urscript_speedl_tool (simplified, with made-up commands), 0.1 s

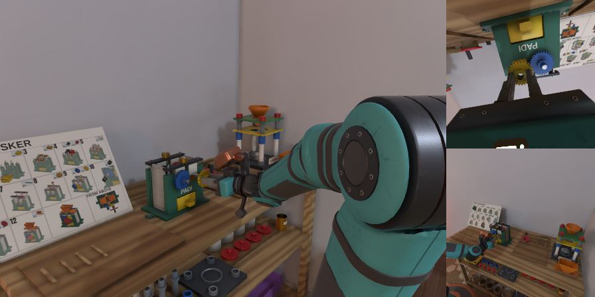R -43 343 913, -76 12 64, -64 4 -76, 24. Base. Camera 464, 0 26 97, 100 0 0

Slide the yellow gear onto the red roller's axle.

speedl(in_tool([-0.002, -0.009, 0.029, 0.00, 0.00, 0.00]), a=5)
rq_move(255)
set_base([0.000, 0.000, 0.00])
